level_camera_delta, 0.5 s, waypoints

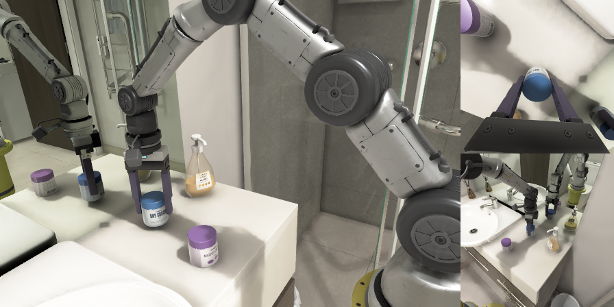R -180 382 632, 0 100 0, -99 0 10, 53. Camera 429, -2 38 92, 100 4 0

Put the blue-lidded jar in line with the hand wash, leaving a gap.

R499515499500501501527
